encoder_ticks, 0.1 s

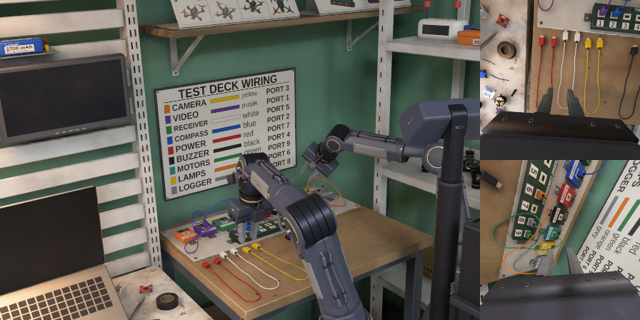R joints -19 26 5 69 -41 53 -88, 644 -138 166, 70 0 -71, 64 46 62, 26. L joints -30 3 -18 87 -21 82 12, 428 246 130, 21 0 -98, 0 -100 0, 27. Torso joints 275. Base. Camera -767 988 821, 81 -49 -32, -53 -84 -5
1835,2343,2101,2828,1584,2654,1049,26,1703,2082,1846,3040,1806,2986,2184,27,275,0,0,2048

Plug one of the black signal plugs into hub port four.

1717,2316,2045,2905,1554,2654,1449,26,1704,2082,1846,3040,1806,2985,2183,27,275,0,0,2048
